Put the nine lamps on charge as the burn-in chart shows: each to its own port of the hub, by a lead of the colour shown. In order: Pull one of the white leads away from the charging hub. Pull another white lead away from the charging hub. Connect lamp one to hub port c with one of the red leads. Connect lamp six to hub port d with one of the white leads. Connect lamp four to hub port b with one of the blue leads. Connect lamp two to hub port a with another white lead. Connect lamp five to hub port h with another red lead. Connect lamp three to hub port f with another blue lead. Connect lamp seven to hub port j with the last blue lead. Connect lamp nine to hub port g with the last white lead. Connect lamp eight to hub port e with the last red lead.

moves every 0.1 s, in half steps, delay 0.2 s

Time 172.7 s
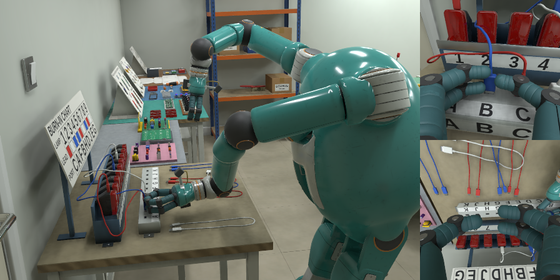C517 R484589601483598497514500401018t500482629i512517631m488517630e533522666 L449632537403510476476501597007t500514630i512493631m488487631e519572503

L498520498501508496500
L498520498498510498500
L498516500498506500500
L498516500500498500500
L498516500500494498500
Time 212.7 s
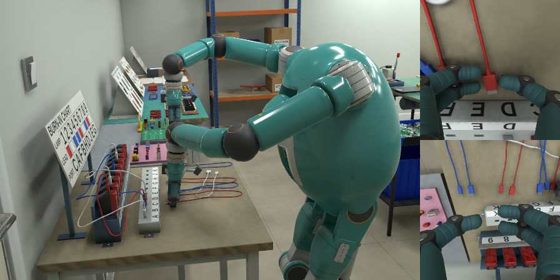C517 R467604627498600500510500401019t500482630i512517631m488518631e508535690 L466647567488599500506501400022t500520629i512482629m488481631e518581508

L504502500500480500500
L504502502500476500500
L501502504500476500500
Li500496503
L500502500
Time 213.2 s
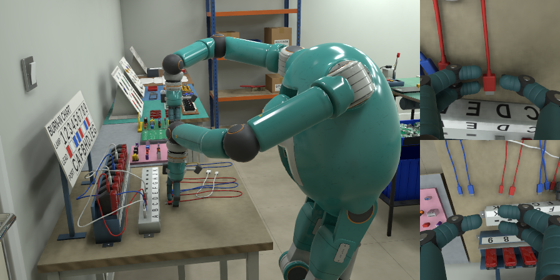C517 R467604627498600500510500401019t500482630i512517631m488518631e507535690 L467647567488599498519501402021t500520629i512482630m488481631e519582509

L500502500500498500500i500495503
hold
hold
L500504500t500496500i500502502m500504500
Lt500495500i500504501m500505500
Li500505501m500505500
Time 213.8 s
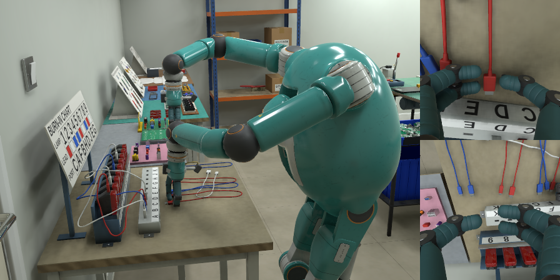C517 R467604627498600500510500401019t500482630i512517631m488518631e508535690 L467647567488599498525501403022t500520629i512482630m488481631e519582509

Lt500497500i500505500m500505500
Lt500497500i500505500m500505500
L500504498t500502500i500505500m500500499
Li500504500
Li500504500
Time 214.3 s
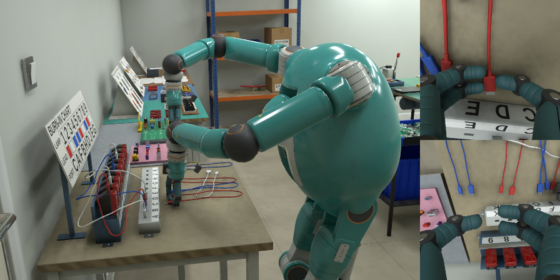C517 R467604628498600500510500401019t500482630i512517631m488518631e508535690 L467647567488599498525501403012t500515629i512487630m488486631e519582509

Li500504501
Li500504501
Lt500496499i500501500m500502500
Lt500490496i500504497m500506498
Lt500485492i500508494m500510495
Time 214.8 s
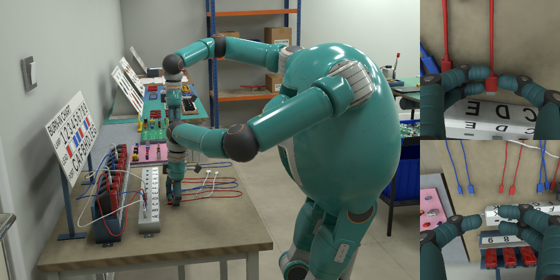C517 R467604628498600500510500401019t500482630i512517631m488518631e508535690 L467647568488599498525501403011t500518629i512493630m488486630e518582509

Lt500486491i500510494m500511494
Lt500486492m500511495
hold
L500496500
L502488498i500511494
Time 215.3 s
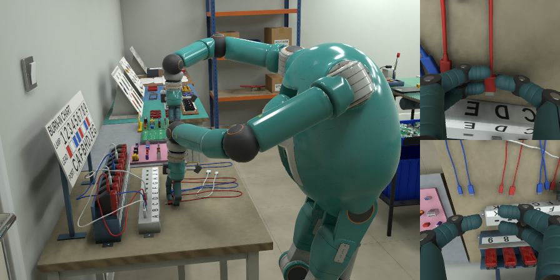C517 R467604627498600500510500401019t500482630i512517631m488518631e508535690 L467647567488599498525501403007t500514629i512493629m488487630e519582509

L508470485
R500500498 L516454468
R501508488 L528448451
R503518474 L536448438
R508532455 L542458425500496498500
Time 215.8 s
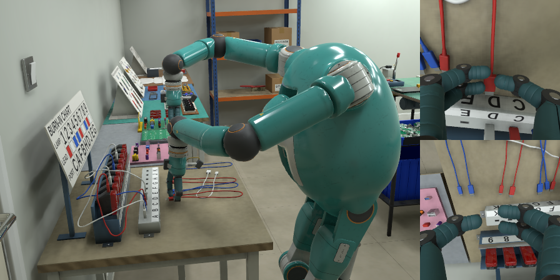C517 R467604627498600500510500401019t500482630i512517631m488518631e507535690 L468641564488599497525501403007t500514629i512493630m488487630e519579504

R510542437e472516452 L547466417500490498500e538476418
R510554421e467522438 L551474412500484500500
R511558411 L552476410500480500500
R514564405 L544482421498480498500
R514566405 L534490438498484498500
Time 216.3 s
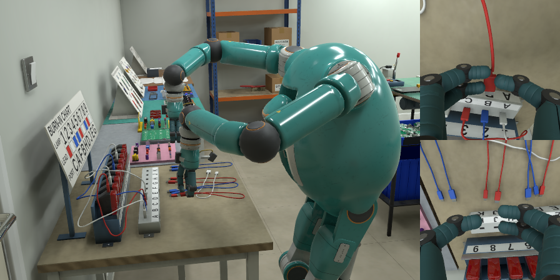C517 R468612616498600500510500401019t500482630i512517631m488518631e501540680 L479631546488599497530501405007t500514629i512493630m488487631e529573482

R511560409500500500500 L518496466500490498500
R510556417 L505498491
R509548429e493528431
R507536446
R504518470
